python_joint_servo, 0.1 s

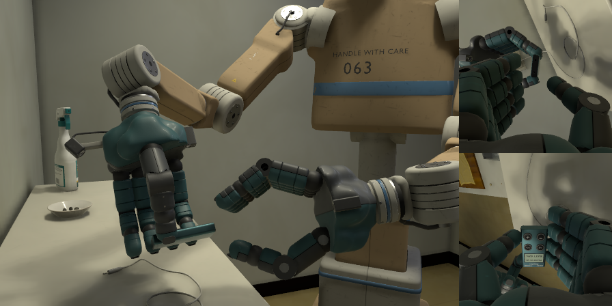R joints 44 23 64 46 -87 143, 709 -232 113, 29 41 -86, -66 -57 -50, 41, tips 0 -36 180, 43 30 183, 14 30 183, -14 30 183, -43 30 183. L joints 37 -4 55 77 -59 -104, 668 -125 124, 32 -92 -21, 26 30 -92, 40, tips 0 34 181, 43 -32 183, 14 -32 183, -14 -32 183, -43 -32 183. Torso joints 547. Camera 1162 86 302, -90 -42 -14, -42 91 0
right.servo_j([0.762, 0.401, 1.118, 0.798, -1.516, 2.496])
right.gripper.move(0.041)
right.move_thumb(0.000, -0.036, 0.180)
right.move_index(0.043, 0.030, 0.183)
right.move_middle(0.014, 0.030, 0.183)
right.move_ring(-0.014, 0.030, 0.183)
right.move_little(-0.043, 0.030, 0.183)
left.servo_j([0.645, -0.068, 0.958, 1.338, -1.024, -1.821])
left.gripper.move(0.040)
left.move_thumb(0.000, 0.034, 0.181)
left.move_index(0.043, -0.032, 0.183)
left.move_middle(0.014, -0.032, 0.183)
left.move_ring(-0.014, -0.032, 0.183)
left.move_little(-0.043, -0.032, 0.183)
torso.move(0.547)

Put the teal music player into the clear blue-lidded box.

right.servo_j([0.720, 0.432, 1.195, 0.802, -1.568, 2.516])
right.gripper.move(0.026)
right.move_thumb(0.000, -0.025, 0.177)
right.move_index(0.043, 0.025, 0.182)
right.move_middle(0.014, 0.023, 0.182)
right.move_ring(-0.014, 0.023, 0.182)
right.move_little(-0.043, 0.023, 0.182)
left.servo_j([0.583, -0.054, 1.074, 1.312, -1.043, -1.623])
left.gripper.move(0.042)
left.move_thumb(0.000, 0.037, 0.180)
left.move_index(0.043, -0.034, 0.183)
left.move_middle(0.014, -0.034, 0.183)
left.move_ring(-0.014, -0.034, 0.183)
left.move_little(-0.043, -0.034, 0.183)
